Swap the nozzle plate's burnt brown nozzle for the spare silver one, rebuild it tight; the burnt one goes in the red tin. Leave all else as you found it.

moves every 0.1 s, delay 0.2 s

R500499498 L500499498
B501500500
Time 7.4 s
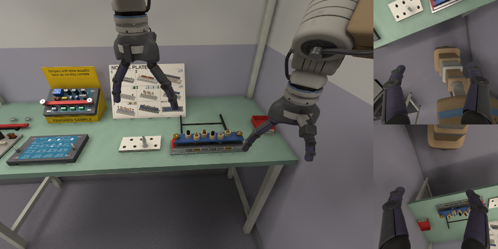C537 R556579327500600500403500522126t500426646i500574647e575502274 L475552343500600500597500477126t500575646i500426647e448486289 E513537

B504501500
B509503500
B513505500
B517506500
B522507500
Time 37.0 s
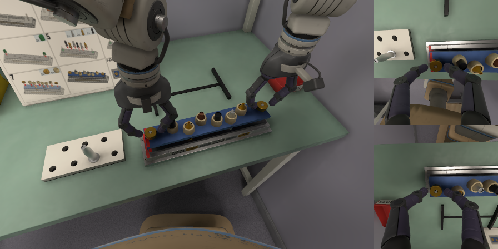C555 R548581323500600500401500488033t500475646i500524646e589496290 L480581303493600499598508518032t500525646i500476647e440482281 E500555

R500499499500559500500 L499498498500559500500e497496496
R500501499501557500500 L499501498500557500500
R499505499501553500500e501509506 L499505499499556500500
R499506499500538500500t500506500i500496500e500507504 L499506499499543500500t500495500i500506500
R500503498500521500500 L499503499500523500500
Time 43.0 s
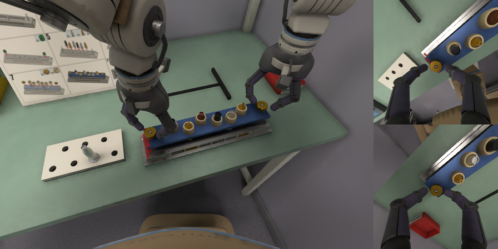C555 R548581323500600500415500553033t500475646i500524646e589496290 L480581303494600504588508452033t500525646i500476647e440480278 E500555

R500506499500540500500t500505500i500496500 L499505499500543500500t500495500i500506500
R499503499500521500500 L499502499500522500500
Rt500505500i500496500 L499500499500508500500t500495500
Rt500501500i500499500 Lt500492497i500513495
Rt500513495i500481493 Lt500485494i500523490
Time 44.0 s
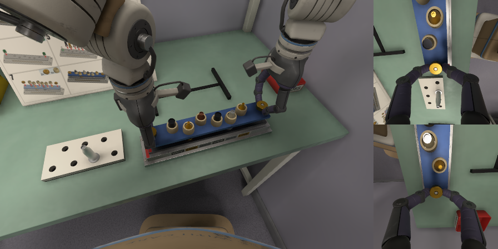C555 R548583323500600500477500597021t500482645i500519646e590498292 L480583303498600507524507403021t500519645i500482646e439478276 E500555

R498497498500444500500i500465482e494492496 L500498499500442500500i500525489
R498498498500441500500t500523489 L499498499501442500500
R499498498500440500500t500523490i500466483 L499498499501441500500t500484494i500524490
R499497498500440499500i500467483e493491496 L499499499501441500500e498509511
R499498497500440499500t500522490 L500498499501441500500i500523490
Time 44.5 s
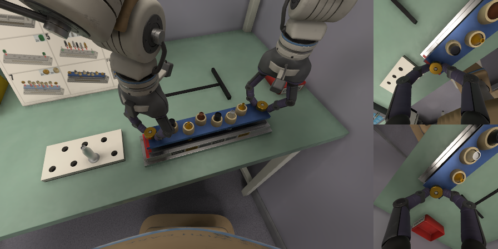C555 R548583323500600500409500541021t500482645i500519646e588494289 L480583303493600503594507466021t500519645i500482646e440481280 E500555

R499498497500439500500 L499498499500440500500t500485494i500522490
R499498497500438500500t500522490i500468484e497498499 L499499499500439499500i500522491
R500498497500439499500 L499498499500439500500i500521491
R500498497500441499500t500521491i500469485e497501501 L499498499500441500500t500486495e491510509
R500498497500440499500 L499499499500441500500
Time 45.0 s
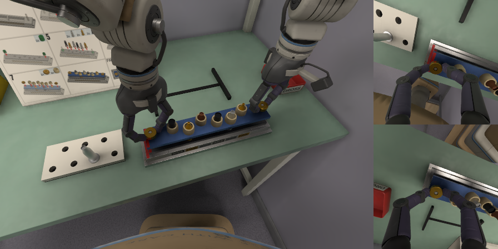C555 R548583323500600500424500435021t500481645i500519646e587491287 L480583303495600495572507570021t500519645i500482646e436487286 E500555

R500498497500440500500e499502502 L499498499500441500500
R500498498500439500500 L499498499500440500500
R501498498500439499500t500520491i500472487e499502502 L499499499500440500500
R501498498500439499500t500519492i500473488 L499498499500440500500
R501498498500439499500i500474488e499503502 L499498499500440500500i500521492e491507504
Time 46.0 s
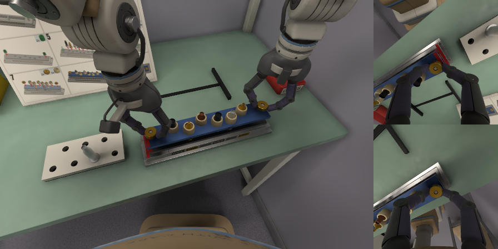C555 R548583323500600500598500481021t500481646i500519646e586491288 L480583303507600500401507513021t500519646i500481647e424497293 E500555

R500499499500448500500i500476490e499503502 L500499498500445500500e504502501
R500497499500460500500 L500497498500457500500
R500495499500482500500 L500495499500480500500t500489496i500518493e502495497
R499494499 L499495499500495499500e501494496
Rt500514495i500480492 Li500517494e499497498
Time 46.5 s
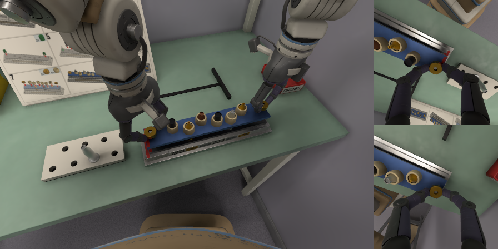C555 R548582323500600500577500564022t500481646i500519646e586491287 L480582303504600505431507428022t500519646i500481647e425498294 E500555

R500498499500500500500t500509497i500487496 L500498499500500500500i500516494
R500499499t500507498i500490497 Lt500490496
hold
R499497498 L499497499
R500494498i500490497 L499494498t500489496i500517494
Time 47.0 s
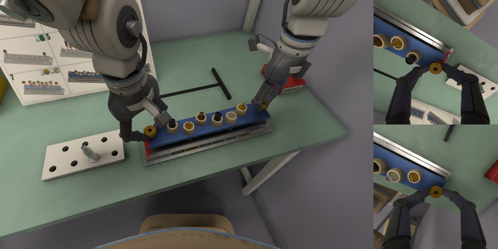C555 R548582323500600500576500565023t500480646i500520646e586490287 L480582303504600505432507427022t500519646i500481647e425496293 E500555

R500489499t500507498i500491497 L499489499t500488496i500519493
R500484500 L499484499t500487495i500519492
R499485505500504500500 L496485504500505500500
R499489515500511500500t500506498 L491489512500513500500i500518493
R500498527500518500500i500491497 L484497522500521500500
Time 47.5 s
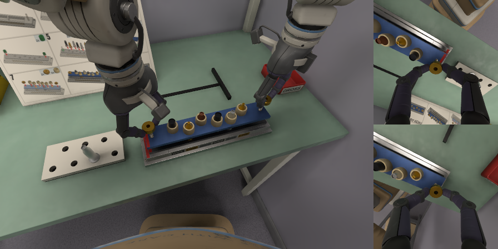C555 R548577324500600500576500565023t500480646i500520647e586488285 L479577303505600505431507428022t500519646i500481646e424494292 E500555

R501507536500523499500 L478506529500529500500i500519492
R501518535501523499500t500507498 L479517529500529500500
R500529525501517500500t500508497i500488496e489531522 L484528522500522500500
R500536513501509500500t500510496i500486495e498533520 L491535511501513500500
R501538504501504500500t500511496i500485494 L497538503
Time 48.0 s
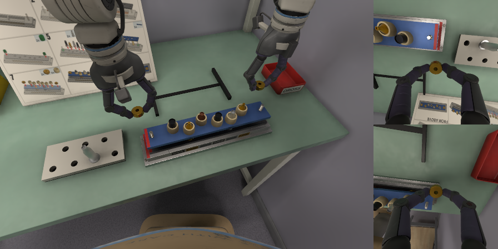C555 R548581339500600499594500534023t500480646i500520647e578494292 L471581316507600502407507464021t500520646i500482646e418496292 E500555

R500533499t500512496i500482493 L499533499501501500500t500486495i500520492
R500525498t500514495i500478491 L500524498
R500513499t500515494i500477491 L500514498
R501506498t500513495i500480492 L500507499
R500502499t500508497i500488496 L500502499
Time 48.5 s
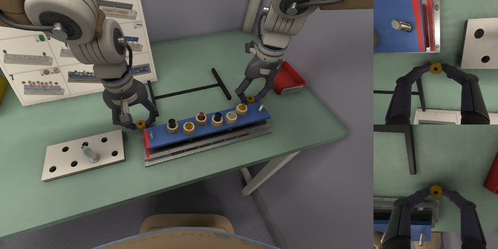C555 R548599342500600499596500528022t500481646i500520646e578507299 L469599319507600502405507471021t500519646i500482646e418507298 E500555

R500501499t500507498i500490497 L500500499
Rt500503499i500495499 L500500499t500493498i500510497
R500499498t500501500i500499500 Lt500499500i500501500
Rt500498500i500502500 Lt500502500i500498500
Rt500496500i500504500 Lt500504500i500496500
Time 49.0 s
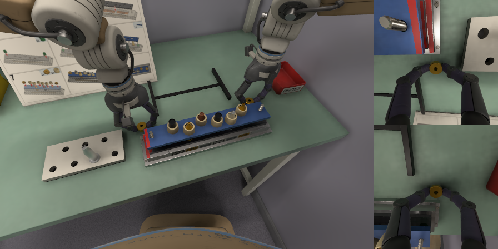C555 R548600342500600500596500529023t500480646i500520647e578509299 L469600319507600502405507471022t500520646i500481647e418509299 E500555

Rt500494500i500505500 Lt500507500i500495499
Ri500505500 Lt500508500i500495499
Ri500503500 Lt500507501i500497500
R500497499i500501500 L500497498t500506500
R500491499500501500500 L500491498500501500500t500504501e502493497
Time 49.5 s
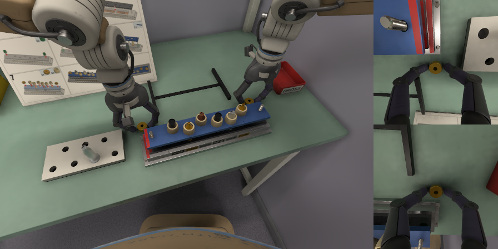C555 R548600342500600500596500529035t500474646i500526647e578509299 L469600319507600502405507471034t500526645i500475646e418509299 E500555

R500482498500505500500t500498500i500502500 L500483499500505500500i500498500
R500471498501514500500 L500472499500514500500t500499500
R500465498500524500500t500495500i500505500 L500464499500524500500t500501500i500495500
R499464496500533500500 L501463497500534500500
R498468493500539500500t500495500i500505500 L504469495500539500500t500504500i500494500
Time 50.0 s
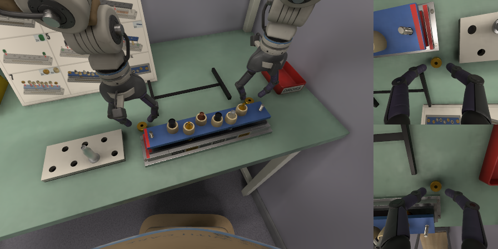C555 R548591342500600500599500514039t500472646i500528647e579505298 L469591319507600501401507486041t500530646i500473647e418503296 E500555

R499475488500542500500e499488493 L508476491500542501500i500496500e514480490
R498482483500543500500t500495500i500505500e502485491 L512482487500543501500t500505500i500495500e517482491
R498488478499543500500e504486491 L514487484500543500500e517486493
R497490477499541500500t500495500i500505500e506490493 L514490484500541500500t500505500i500495500
R497493478500539500500e507492493 L514493483500539501500t500503500
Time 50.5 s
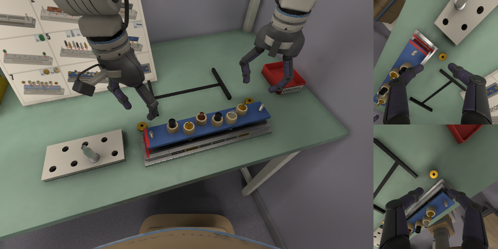C555 R548578336500600501582501443052t500465646i500534647e580497293 L473578314505600497418506557052t500535646i500466647e422492290 E500555

R498498479500535500500t500496500i500504500e509497496 L513498483501534501500t500504500i500496500
R500505480499525500500e510504500 L510506484502525501500i500497500
R502512484499515500500i500503500e510509503 L506512485503515501500i500497500
R502517488499509500500e509511505 L503516488503509501500t500501500
R501518491500505500500i500501500e506511506 L502517491503505501500i500499500
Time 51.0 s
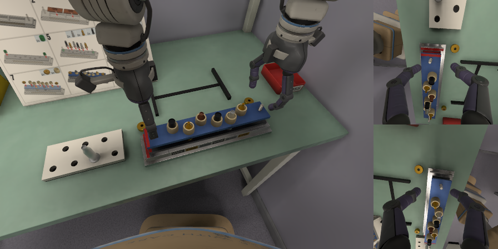C555 R547578326500600500536500407063t500460646i500539647e586494290 L479578306501600497465503594062t500540646i500461647e430487287 E500555

R500516495500503500500 L500516494
R500513497i500499500 L500514497i500501500
R500509498t500501500 L499509498
R500505498t500505500i500495500 L499505499t500495500i500505500
R499501499 L499502499
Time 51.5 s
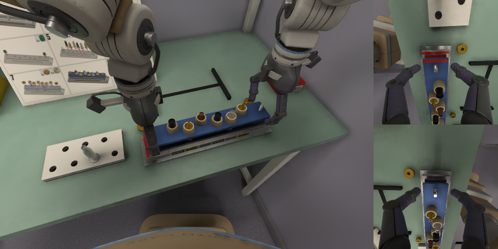C555 R548587323500600500528500404064t500459646i500540647e589499292 L480587303499600500471500596064t500541646i500460647e432490289 E500555

R499500499t500505500i500495500 Lt500495500i500505500
Rt500505500i500495500 Lt500495500i500505500
Rt500502499i500498499 L500499499t500499500i500501500
Rt500506498i500492498 Lt500495499i500507499
Rt500512497i500484496 Lt500489497i500517496
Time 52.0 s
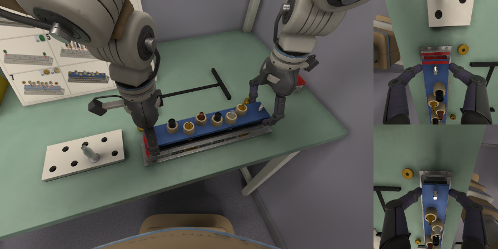C555 R547588323500600500528500404052t500465646i500534647e589500293 L480588303500600500471500596052t500534646i500466647e433491290 E500555

Rt500517496i500476494 Lt500482495i500525493
Lt500483496
Rt500518496i500475493 Lt500482496i500525493
hold
Lt500483496
R500497499
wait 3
R499496499 L499497499
R499494499 L499495499
R500491499 L499491499
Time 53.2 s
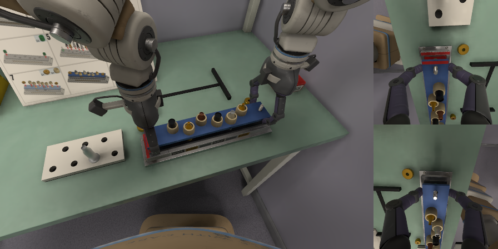C555 R548588323500600500528500404048t500467646i500532646e589500293 L480588303500600500471500596048t500532646i500468646e433491290 E500555

R500487498 L499487498
R500482498 L499483498
R500479499 L500480499
R499478499e495486492 L499477499
R499477500e491483490 L499476500
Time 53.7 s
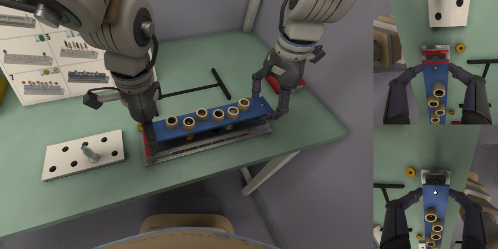C555 R548582323500600500528500404048t500467646i500532646e589498291 L480583303500600500471500596048t500532646i500468646e432489288 E500555

R498479506e488486493 L497480505
R496485513e484494500 L495485513
R493492522e477501506 L492492523
R490498529e471507510 L490498529
R489506532e468512513 L489506532
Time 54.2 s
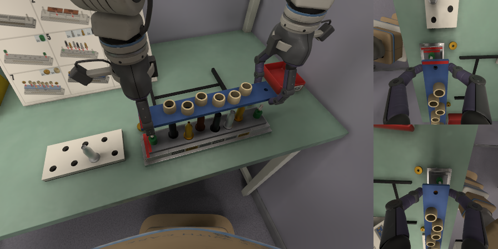C555 R546573328500600500528500404048t500467646i500532646e585491288 L479573308500600500471500596048t500532646i500468646e430484285 E500555

R490512532e468520516 L489513532
R490520530 L490520530
R491526528 L491525527
R492527524 L492527524
R493528520 L493528520
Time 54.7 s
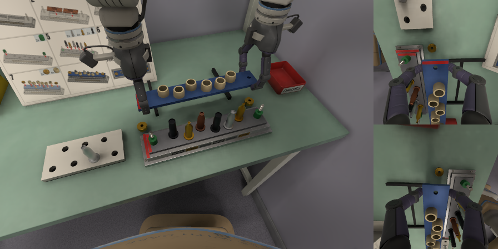C555 R541580345500600499528499404048t500467646i500532646e569499295 L474580325500600499471501596048t500532646i500468646e433490289 E500555

R495525514 L495525514
R497522509 L497522509
R499517503 L498517504
R500513500 L499512500e499513507
R500507498 L500507499501500500500e499511506
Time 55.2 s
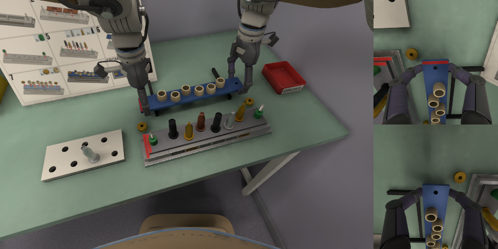C556 R538594354500600499528499404048t500467646i500532646e557513300 L471594334500600499471501596048t500532646i500468646e435500295 E500555

R501503497 L500503498e501508504
R501500497 L500500498e502503501
R501500497t500513497i500481496 L500500498t500487497i500519495
Rt500504499i500493499 Lt500496499i500507499
R501499498500499500500t500499500i500501500 Lt500501500i500499500
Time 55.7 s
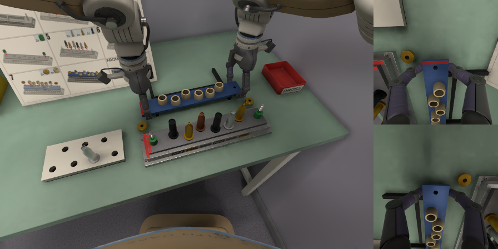C555 R538598354500600500529500404048t500467646i500532646e558515301 L471598334500600500471500596048t500532646i500468646e434504297 E500555

Rt500497500i500503500 Lt500503500i500497500
Rt500495500i500505500 Lt500505500i500495500
Rt500493500i500507500 Lt500507500i500493500
R500499497t500495500i500505500 Li500495500
Lt500503500
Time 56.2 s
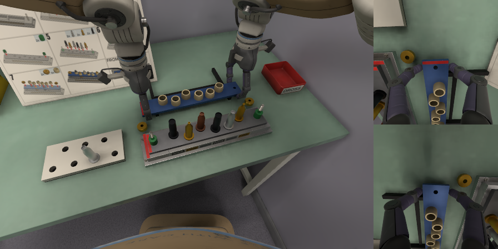C555 R538598354500600500529500404056t500463646i500536647e557516301 L471598334500600500471500596056t500537646i500464646e434504297 E500555

R500496497 L500496499
R500491497t500501500 L500492499t500499500i500500501
R500482496 L499484497
R499473494500500501500i500499500 L497476495500502499500i500501500
R494466488499500503500t500503500i500496500 L492473488501507498500t500497500i500505499
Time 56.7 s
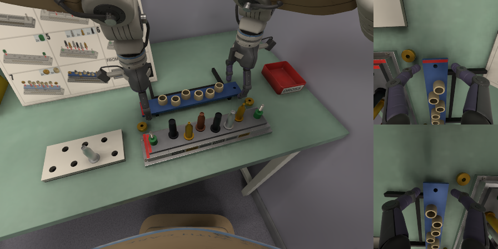C555 R538595354500600500529500404064t500460646i500540646e557515300 L471596334500600500471500596064t500541646i500460647e434503297 E500555

R488462480498501505500t500508499i500487498 L485474478501513496500t500491499i500513498
R483460472498501507500t500502500i500498500 L478475469500519494500t500498500i500502500
R480462467497500508500t500507499i500490499 L473477463500523493500t500493499i500510499
R477471463496500509500t500500501i500501501 L471480460499525492500t500500501i500500501
R473482459496500509500t500506500i500491499 L471483459498524492500t500493500i500510499e451492472
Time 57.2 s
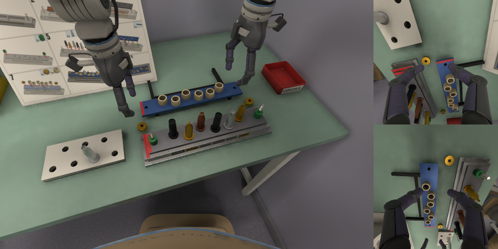C555 R532576345492600499529501404052t500465645i500533646e562502296 L463583324507600501494499600052t500535645i500467646e420493290 E500555

R471492456496500510500t500503501i500499501 L471489458498521493500t500501501i500499501e455497471
R470499454496500511500t500506499i500492499 L471495457497518494500t500494499i500509499e456505474
R472505457496500510500t500503500i500500501 L474502462497514495500t500499500i500500501e462513480
R476509464497500509500t500506499i500492499 L480508470497510497500t500493499i500509498e471516488
R483514474497500507500t500499501i500501501 L487514480498506498500t500501501i500499501e482517497
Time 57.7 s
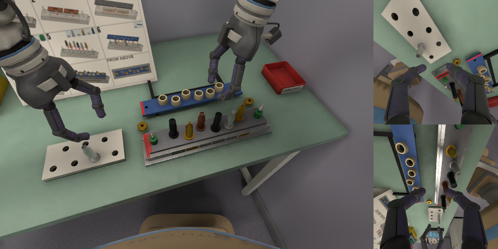C555 R516570323475597493529501404038t500471646i500526646e577498295 L448577302520598494532499595039t500530646i500474646e392490275 E500555

R492519486t500505499i500491498 L495518491499503500500t500496499i500507498e493514506
R498522493t500499501i500501501 L499521496t500500501i500499501e499514512
R501522497t500506499i500492498 L501520499i500498500e499516514
R501518499500500501500t500499501i500502501 L501515499t500499500i500496501e499514511
R501512498t500505499i500492498 L501510498t500499500
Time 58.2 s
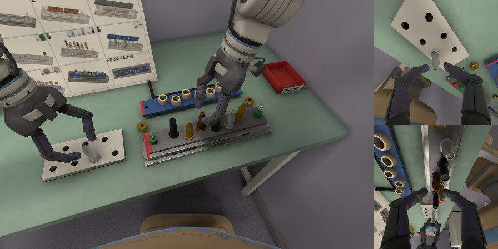C555 R510580314468594490529500404030t500475646i500522646e582506298 L443587295522597491540500592032t500526646i500478646e383499273 E500555

R501505498t500500501i500504501 L501504498
R501502499i500503501 L501502499
hold
Rt500499500
hold
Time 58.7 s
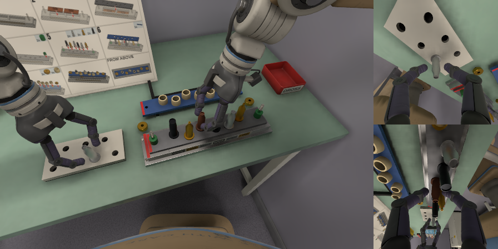C555 R510585314467594490529500404028t500477646i500521646e583510300 L443591295522597491540500592034t500526646i500475646e383503276 E500555

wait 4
R502499499 L502498499
hold
hold
hold
Rt500501500i500499500 L501498498t500498500i500501500
R502499499t500505499i500493498 L502498498t500496499i500505499
R502500499t500505500i500495500 L502499499t500496500i500504500
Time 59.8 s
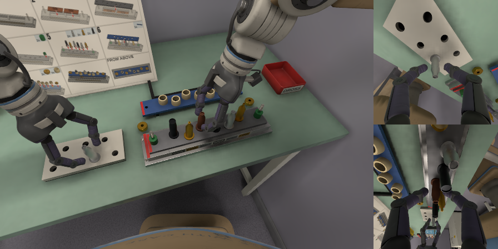C555 R510585314467594490529500404030t500476646i500522647e583510299 L444591295522597491540500592034t500526646i500475646e383503277 E500555

Rt500505500i500496500 L501500499t500492500i500508500
Rt500504500i500497501 Lt500494499i500508498
Rt500505500i500496500 Lt500497500i500503500
R501499498t500501500i500499500 Lt500496501i500503501
Rt500506497i500490496 L501499499t500497501
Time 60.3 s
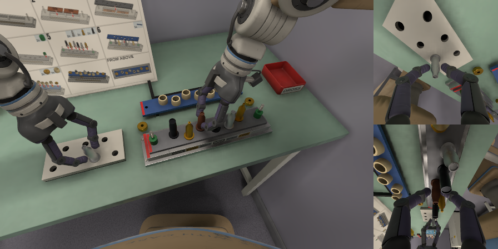C555 R510585314467594490529500404018t500482646i500517646e583510300 L444591295522597491540500592019t500518646i500482646e383503277 E500555

Rt500512495i500482492 Li500503501
Rt500516493i500477489 Lt500496498i500506498
Ri500479490 L501498498t500490495i500515493
R501495499i500478490 L501495498t500485493i500523489
R501491499 L501491499t500485493i500522489
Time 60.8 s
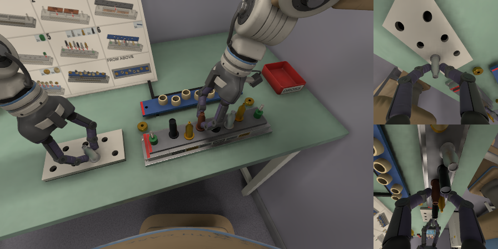C555 R510586314467594490529500404012t500485645i500514646e583511300 L444591295522597491540500592015t500515646i500484647e383503277 E500555

R501486499 L501485499t500484493i500523489
R501481501 L503480499500499500500
R502476509 L510474501500495500500
R504475518 L519470504499490500500
R509476530500500499500 L530466507500483500500
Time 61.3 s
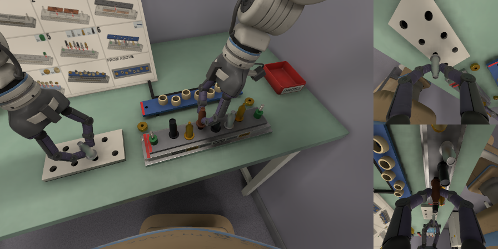C555 R510580314467594490529500404012t500486645i500514646e583508298 L444586295522597491539500592012t500514645i500485646e383500274 E500555

R514479537501500498500 L538466508500479500500e526478505
R524484537504501494500 L544471510500480499500e533479509
R534490533506501489500 L549478511500482499500
R541496528507501486500 L552487512500485500500
R545500526508502485500 L554493514500487500500
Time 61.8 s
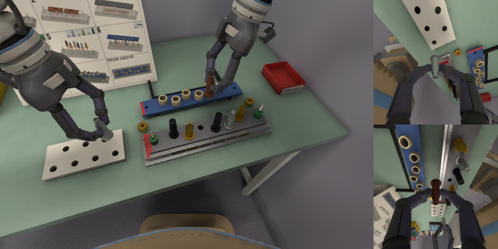C555 R517569331471595492529500404012t500486645i500514646e576500296 L461570300524597498510500600012t500514645i500485646e395490276 E500555

R548502525509502483500 L555495515500489499500
R547502524509501483500 L554496514501489499500
R547502523508501483500 L553497514501489499500e552500508
R547502524508501482500 L551498514501489499500
R547503524508501482500 L541502512501491499500
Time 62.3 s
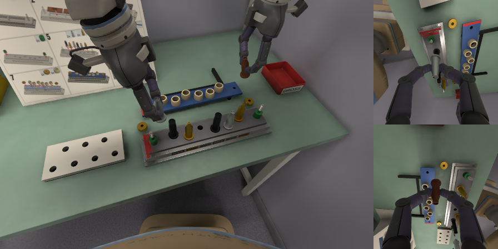C555 R540570346498600505527506404012t500486645i500514646e569496293 L489566308523597503486500599012t500514645i500485646e421487285 E500555

R547503525508500482500 L531508509501493499500
R545504524508500483500 L516516505
R543505522508500484500 L505519501
R535509517507499486500 L499516499
R527514512506499489500 L498509499
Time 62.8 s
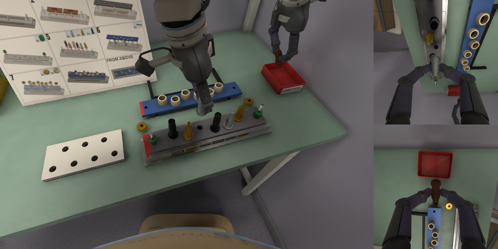C555 R566571361528594519529510405012t500486645i500514646e564499295 L509570313523597506471500596012t500514645i500485646e441490288 E500555

R519518506505499493500 L499503499
R512520502504499496500e511515508
R507514500e509514507
R505509499501499498500e505511505
R502503499e502508503 L498499499
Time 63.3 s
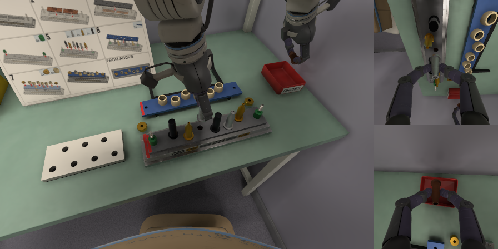C555 R580579368542586528532514406012t500486645i500514646e568505298 L509575314523597507472500596012t500514645i500485646e441492290 E500555

R500501498 L498500499
hold
hold
hold
hold
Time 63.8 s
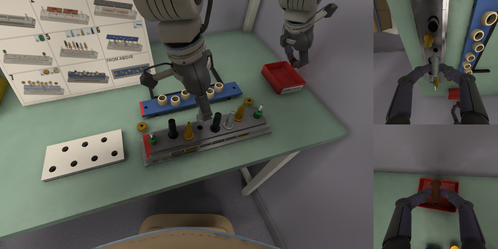C555 R582582368543585529533515407012t500486645i500514646e570507299 L509575314523597507472500596012t500514645i500485646e441493290 E500555

L499499498
R498498498 L498499498
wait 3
R499501497 L499501499
R499505497501501500500 L498505499
R498510498 L498509499
